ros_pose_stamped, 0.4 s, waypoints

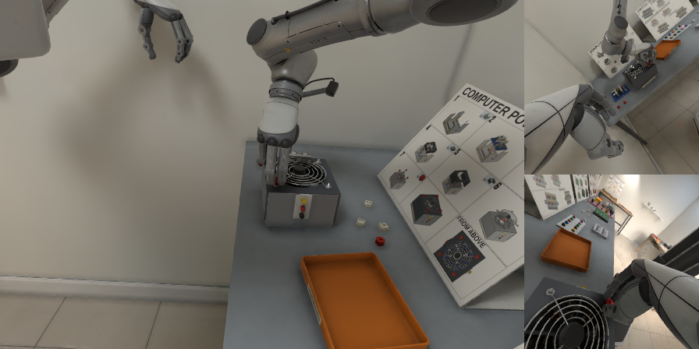R 466 -133 110, -4 -2 -100, -91 -40 5, 9, tips 16 37 134, 25 62 135, 7 64 134, -11 46 60. L 502 257 270, 0 0 -100, -56 83 0, 49, tips 13 -18 134, 25 -84 135, 6 -84 135, -11 -84 131. Base. Camera -1 -447 438, 69 52 -50, 63 -77 7
right_pose: {position: {x: 0.4659, y: -0.1330, z: 0.1096}, orientation: {x: 0.837, y: -0.547, z: -0.012, w: 0.021}}
right_gripper: {position: 0.0095}
right_thumb: {thumb_x: 0.0163, thumb_y: 0.0371, thumb_z: 0.1342}
right_index: {index_x: 0.0255, index_y: 0.0616, index_z: 0.1348}
right_middle: {middle_x: 0.0069, middle_y: 0.0639, middle_z: 0.1344}
right_ring: {ring_x: -0.0107, ring_y: 0.0465, ring_z: 0.0599}
left_pose: {position: {x: 0.5023, y: 0.2574, z: 0.2699}, orientation: {x: 0.292, y: -0.956, z: 0.002, w: 0.001}}
left_gripper: {position: 0.0492}
left_thumb: {thumb_x: 0.0133, thumb_y: -0.0185, thumb_z: 0.1340}
left_index: {index_x: 0.0248, index_y: -0.0839, index_z: 0.1355}
left_middle: {middle_x: 0.0064, middle_y: -0.0838, middle_z: 0.1352}
left_ring: {ring_x: -0.0113, ring_y: -0.0844, ring_z: 0.1313}
base: {forward: 0.0000, left: 0.0000, turn_left: 0.000}

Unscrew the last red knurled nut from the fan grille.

right_pose: {position: {x: 0.4646, y: -0.1329, z: 0.1137}, orientation: {x: 0.744, y: -0.668, z: -0.014, w: 0.017}}
right_gripper: {position: 0.0113}
right_thumb: {thumb_x: 0.0163, thumb_y: 0.0357, thumb_z: 0.1342}
right_index: {index_x: 0.0254, index_y: 0.0627, index_z: 0.1348}
right_middle: {middle_x: 0.0069, middle_y: 0.0649, middle_z: 0.1344}
right_ring: {ring_x: -0.0106, ring_y: 0.0457, ring_z: 0.0605}
left_pose: {position: {x: 0.5021, y: 0.2576, z: 0.2698}, orientation: {x: 0.292, y: -0.956, z: 0.002, w: 0.001}}
left_gripper: {position: 0.0494}
left_thumb: {thumb_x: 0.0131, thumb_y: -0.0182, thumb_z: 0.1340}
left_index: {index_x: 0.0247, index_y: -0.0839, index_z: 0.1352}
left_middle: {middle_x: 0.0068, middle_y: -0.0838, middle_z: 0.1353}
left_ring: {ring_x: -0.0113, ring_y: -0.0839, ring_z: 0.1313}
